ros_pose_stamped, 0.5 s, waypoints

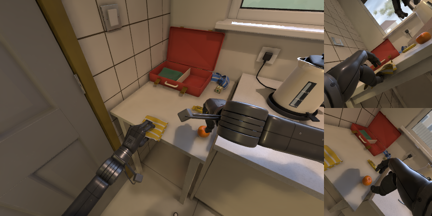R 454 -58 984, 24 1 -97, 97 5 24, 49, tips 15 15 124, 24 79 125, 6 79 125, -10 40 66, -21 39 60. L 465 165 853, 82 -28 -51, -48 16 -86, 33, tips 15 -23 124, 23 -71 125, 6 -71 124, -10 -41 61, -22 -40 55. Base. Head 13 38. Camera 117 20 1337, 71 18 -68, 23 -97 -2
right_pose: {position: {x: 0.4541, y: -0.0578, z: 0.9835}, orientation: {x: 0.682, y: 0.721, z: 0.088, w: 0.082}}
right_gripper: {position: 0.0493}
right_thumb: {thumb_x: 0.0151, thumb_y: 0.0147, thumb_z: 0.1244}
right_index: {index_x: 0.0239, index_y: 0.0790, index_z: 0.1253}
right_middle: {middle_x: 0.0062, middle_y: 0.0790, middle_z: 0.1250}
right_ring: {ring_x: -0.0102, ring_y: 0.0402, ring_z: 0.0662}
right_little: {little_x: -0.0215, little_y: 0.0392, little_z: 0.0600}
left_pose: {position: {x: 0.4651, y: 0.1646, z: 0.8526}, orientation: {x: -0.506, y: 0.705, z: -0.404, w: 0.289}}
left_gripper: {position: 0.0331}
left_thumb: {thumb_x: 0.0150, thumb_y: -0.0229, thumb_z: 0.1238}
left_index: {index_x: 0.0231, index_y: -0.0707, index_z: 0.1249}
left_middle: {middle_x: 0.0064, middle_y: -0.0713, middle_z: 0.1245}
left_ring: {ring_x: -0.0096, ring_y: -0.0410, ring_z: 0.0608}
left_little: {little_x: -0.0215, little_y: -0.0403, little_z: 0.0554}
base: {forward: 0.0000, left: 0.0000, turn_left: 0.000}
head: {pan: 0.229, tilt: 0.663}

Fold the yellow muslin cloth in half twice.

right_pose: {position: {x: 0.4543, y: -0.0579, z: 0.9834}, orientation: {x: 0.682, y: 0.721, z: 0.088, w: 0.082}}
right_gripper: {position: 0.0495}
right_thumb: {thumb_x: 0.0152, thumb_y: 0.0145, thumb_z: 0.1244}
right_index: {index_x: 0.0238, index_y: 0.0784, index_z: 0.1253}
right_middle: {middle_x: 0.0062, middle_y: 0.0782, middle_z: 0.1250}
right_ring: {ring_x: -0.0098, ring_y: 0.0400, ring_z: 0.0660}
right_little: {little_x: -0.0211, little_y: 0.0388, little_z: 0.0597}
left_pose: {position: {x: 0.4585, y: 0.1663, z: 0.8549}, orientation: {x: -0.506, y: 0.705, z: -0.404, w: 0.290}}
left_gripper: {position: 0.0368}
left_thumb: {thumb_x: 0.0150, thumb_y: -0.0207, thumb_z: 0.1248}
left_index: {index_x: 0.0241, index_y: -0.0725, index_z: 0.1258}
left_middle: {middle_x: 0.0064, middle_y: -0.0726, middle_z: 0.1254}
left_ring: {ring_x: -0.0096, ring_y: -0.0409, ring_z: 0.0651}
left_little: {little_x: -0.0217, little_y: -0.0393, little_z: 0.0590}
head: {pan: 0.228, tilt: 0.666}
